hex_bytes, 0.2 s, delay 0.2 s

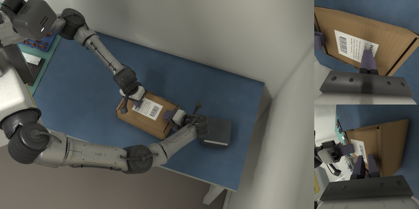R 110 1667 633, -67 58 47, 52 81 -26, 12. L -16 1678 697, 32 93 -20, -84 37 40, 0. Base. Camera 1780, 3 92 38, 100 -4 0

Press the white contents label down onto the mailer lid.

7FC81080B800800800DE87FE74084C800800800FFF800800800
